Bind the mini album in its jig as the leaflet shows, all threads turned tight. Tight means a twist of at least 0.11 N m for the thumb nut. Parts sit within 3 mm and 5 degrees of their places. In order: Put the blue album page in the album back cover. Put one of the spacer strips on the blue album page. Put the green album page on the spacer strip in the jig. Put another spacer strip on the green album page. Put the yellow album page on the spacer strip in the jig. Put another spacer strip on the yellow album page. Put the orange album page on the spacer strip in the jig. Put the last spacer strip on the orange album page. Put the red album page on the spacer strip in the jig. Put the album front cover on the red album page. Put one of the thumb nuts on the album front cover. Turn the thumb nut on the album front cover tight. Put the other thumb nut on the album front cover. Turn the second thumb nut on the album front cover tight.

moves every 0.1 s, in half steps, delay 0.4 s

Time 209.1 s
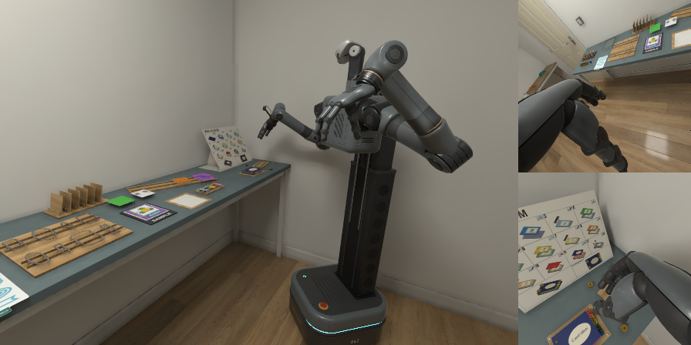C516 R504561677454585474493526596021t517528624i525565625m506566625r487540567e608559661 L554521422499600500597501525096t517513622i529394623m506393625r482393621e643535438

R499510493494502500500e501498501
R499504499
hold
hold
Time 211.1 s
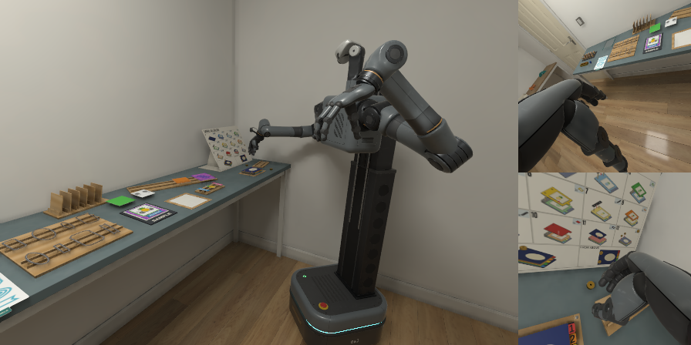C516 R491589693490599487460508592031t517523624i526570625m506571625r487540567e598545673 L554521422499600500597501525096t517513622i529394623m506393625r482393621e643535438

R496536507506494497500
R499524501
hold
hold
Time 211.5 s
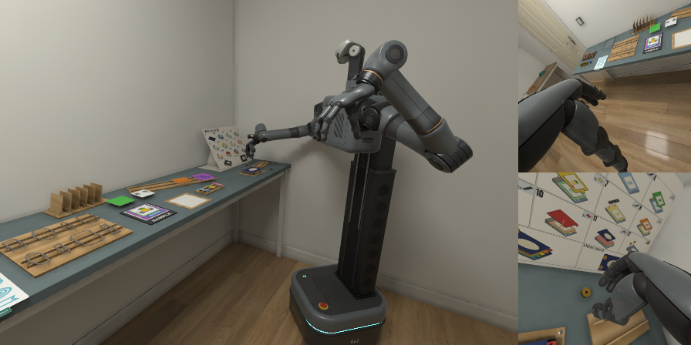C516 R487598700500600499448501585031t517523624i526570625m506571625r487540567e591542675 L554521422499600500597501525096t517513622i529394623m506393625r482393621e643535438

hold
R484516504
R472532509
R472540509
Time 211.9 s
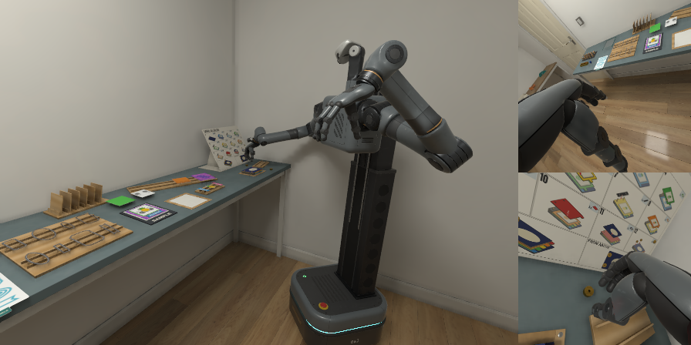C516 R487601700500600500447500585031t517523624i526570625m506571625r487540567e591542675 L554521422499600500597501525096t517513622i529394623m506393625r482393621e643535438

R482540504
R492534500
R499524499
R501514499
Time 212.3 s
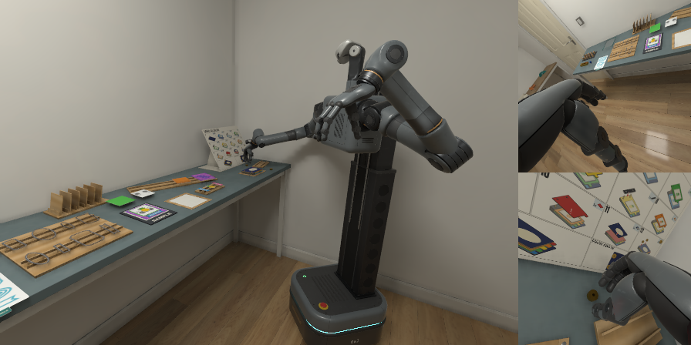C516 R482606702500600500447500585031t517523624i526570625m506571625r487540567e586545673 L554521422499600500597501525096t517513622i529394623m506393625r482393621e643535438

Ri500501500
Rt500499500
hold
R501510501
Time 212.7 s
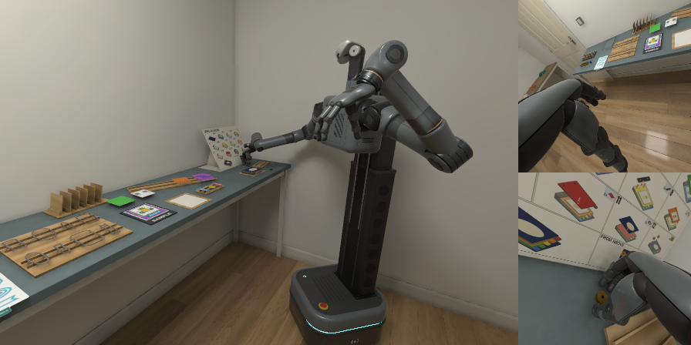C516 R481611702499600501447499585031t517524623i526571625m506571624r487540567e584547672 L555521422499600500597501525096t517513622i529394623m506393625r482393621e643535438

R501506501
R501502501
Rt500499501
hold
hold
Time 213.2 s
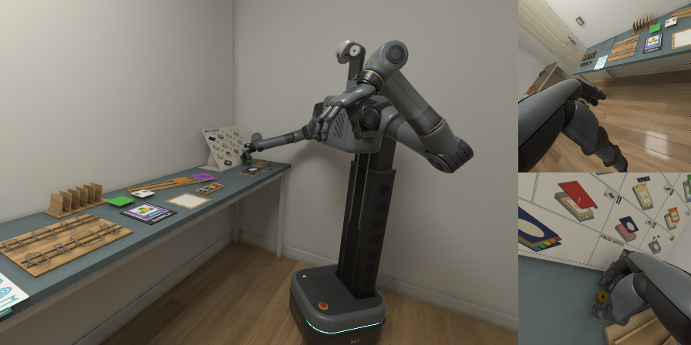C516 R481611702499600500447499585031t517523623i526570624m506570624r487540567e584547672 L555521422499600500597501525096t517513622i529394623m506393625r482393621e643535438

hold
Rt500503500i500498500m500497500
Rt500506500i499492500m500492500
Ri499489500m500490500
Rt500506499i500495500m500495500
Rt500506499i500496500m500496500
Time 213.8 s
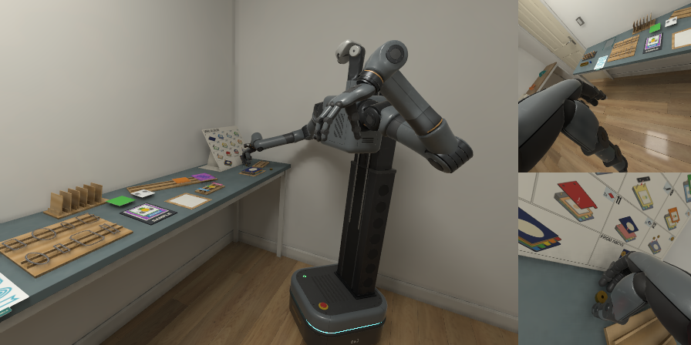C516 R481611702500600500447500585031t517523624i526571624m506570624r487540567e584547672 L554521422499600500597501525096t517513622i529394623m506393625r482393621e643535438

Rt500506500
Rt501507498i500497499m500497498
Rt502521492i499490496m500490495r500500498
Rt504532486i499485494m500485492r500500497
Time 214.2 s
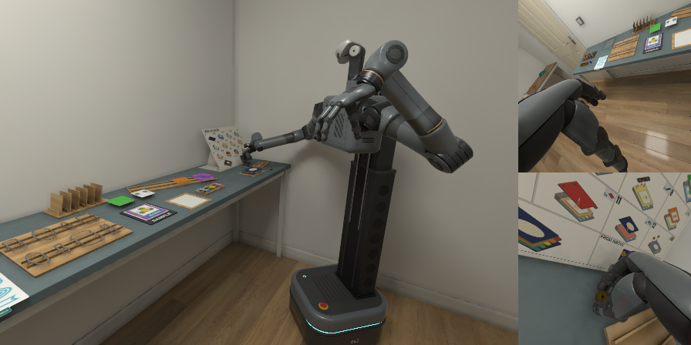C516 R481611702500600500447500585018t517527624i525562625m506562625r487540567e584547672 L555521422499600500597501525096t517513622i529394623m506393625r482393621e643535438

Rt503528489i499486495m500486494r500500497
Rt504528488i499485494m500486493r500500497
Ri499486494r500500497
Rt504525490i499487495m500487494r500500497
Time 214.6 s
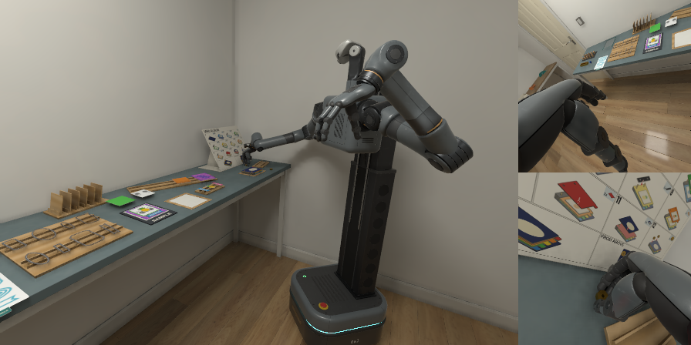C516 R481611702500600500447500585012t517532623i525560624m506560624r487540566e584547672 L554521422499600500597501525096t517513622i529394623m506393625r482393621e643535438

R500498500t504522492i499488496m500488495r500500497
R500486500t504521492i499489496m500489495r500500497
R500470500t503520493r500501497e504482510
R500454500t502518494i499490497m500490496e506476514
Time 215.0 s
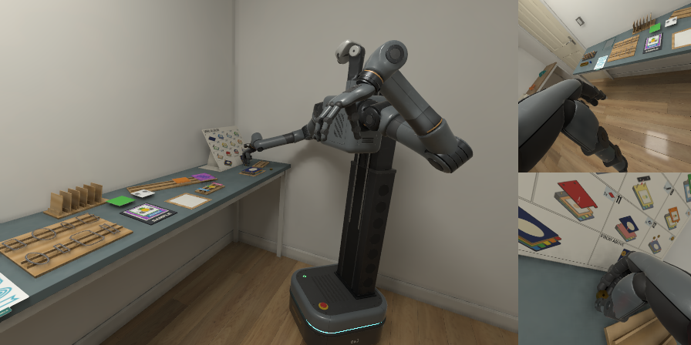C516 R481611702500600500447500585011t516532623i525560624m506560624r487540562e584547672 L554521422499600500597501525096t517513622i529394623m506393625r482393621e643535438

R501442501t502517494r500501499e507476513
R500440500m500491496r500501499e506478511
R500444500t502516495i499491497r500501499e504478510
R500454500r500501499e501482507
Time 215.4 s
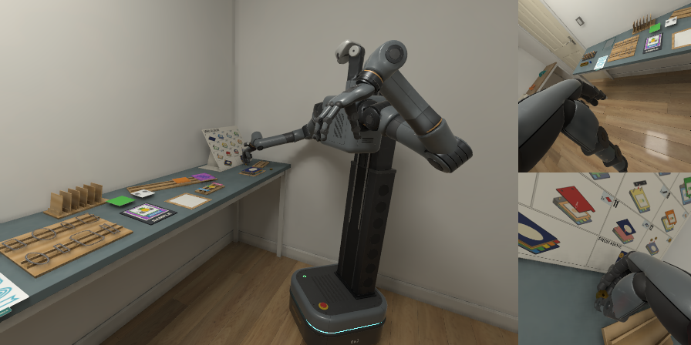C516 R481607702500600500447500585012t517532623i525560624m506560624r487541558e585544674 L554521422499600500597500525096t517513622i529394623m506393625r482393621e642535438

R500466500
R500480500
Rt503518494i499491496
hold
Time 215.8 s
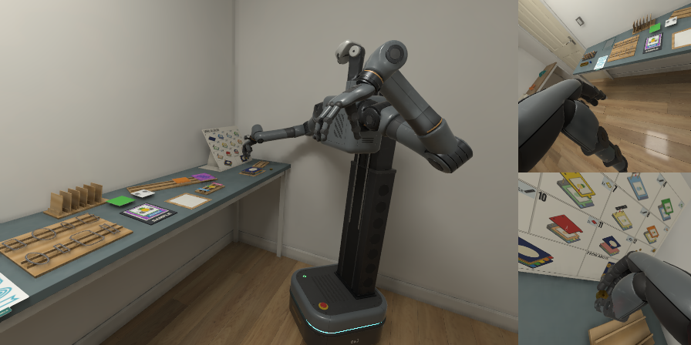C516 R481594702500600500447500585012t517532623i525560625m506560624r487542556e586540676 L554521422499600500597501525096t517513622i529394623m506393625r482393621e643535438

Rt503519493i499490496m500490495
Rt503523492i499488496m500489495
R500500497t503524490m500488494
R500504492499498501500t503525490i499487495e501514496
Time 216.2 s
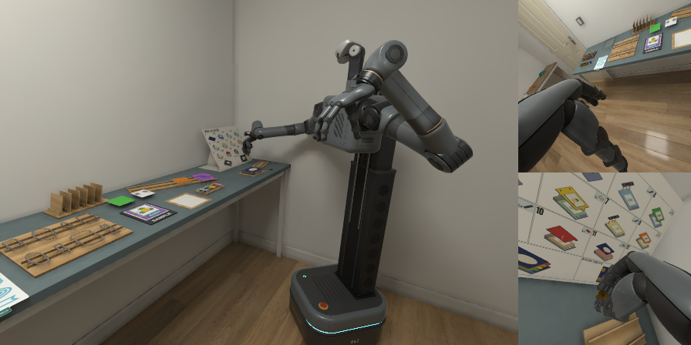C516 R481591702500600500447500585012t517531623i525560624m506560624r486543556e586539676 L554521422499600500597501525096t517513622i529394623m506393625r482393621e643535438

R500508483499494501500t503524491e504530487
R498512473500492500500t503523491e504544479
R497516466501492501500e504554470
R497518458500490503500t503521492i499489496m500489495e505566460
